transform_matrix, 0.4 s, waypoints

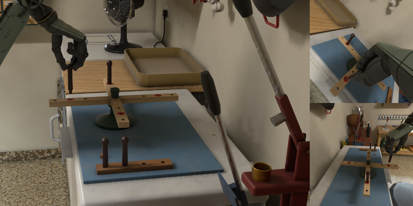R 454 209 226, 1 0 -100, 86 52 0, 11, tips 20 40 148, 31 69 150, 7 71 150, -13 52 68. Base. Camera 758 -1337 681, -1 94 -35, 100 2 3
matrix: -0.518 0.855 0.006 0.454 0.855 0.518 -0.004 0.209 -0.007 0.003 -1.000 0.226; gripper: 0.011; thumb: 0.020 0.040 0.148; index: 0.031 0.069 0.150; middle: 0.007 0.071 0.150; ring: -0.013 0.052 0.068
base: 0.000 0.000 0.000

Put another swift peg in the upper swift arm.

matrix: -0.520 0.854 0.001 0.452 0.854 0.520 0.001 0.212 0.001 0.001 -1.000 0.226; gripper: 0.000; thumb: 0.019 0.051 0.145; index: 0.030 0.064 0.148; middle: 0.007 0.064 0.147
